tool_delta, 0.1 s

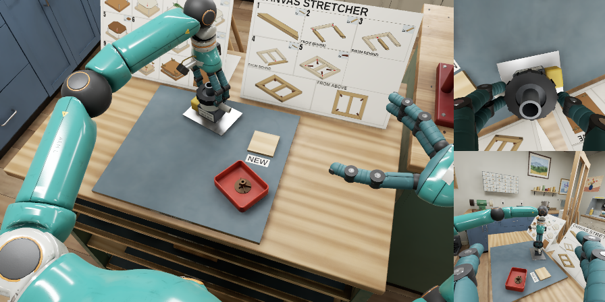R 191 438 349, -71 8 70, 69 -12 72, 126, tips 0 -75 146, 12 74 147, -12 74 147. L -76 700 725, 1 100 -2, -63 3 78, 71, tips 0 48 146, 12 -40 147, -12 -40 147. Base. Camera 808, -4 80 60, 100 5 0

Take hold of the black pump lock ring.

R500500500 L500501501500500500482t500481498i500509499m500509499 B500500500
